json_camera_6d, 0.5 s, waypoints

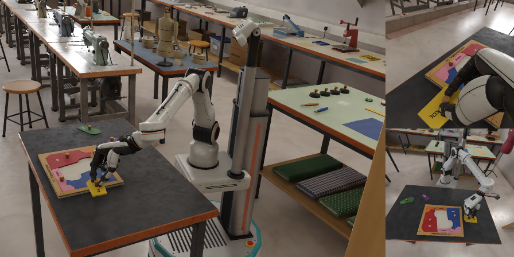R -359 194 1543, -38 92 5, -76 -35 55, 3, tips 22 49 176, 22 85 177, 9 62 98, -14 58 87, -30 56 78. Base. Camera 1711, 8 -91 -40
{"arm": {"position": [-0.359, 0.194, 1.543], "rotation": [-0.522, -0.173, -0.835, -0.762, -0.346, 0.547], "gripper": 0.003, "thumb": [0.022, 0.049, 0.176], "index": [0.022, 0.085, 0.177], "middle": [0.009, 0.062, 0.098], "ring": [-0.014, 0.058, 0.087], "little": [-0.030, 0.056, 0.078]}, "base": [0.000, 0.000, 0.000]}

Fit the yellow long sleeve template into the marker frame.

{"arm": {"position": [-0.427, 0.118, 1.698], "rotation": [-0.410, -0.126, -0.903, -0.850, -0.306, 0.429], "gripper": 0.000, "thumb": [0.022, 0.052, 0.176], "index": [0.022, 0.083, 0.177], "middle": [0.009, 0.062, 0.098], "ring": [-0.014, 0.058, 0.086], "little": [-0.030, 0.056, 0.079]}, "base": [0.000, 0.000, 0.000]}
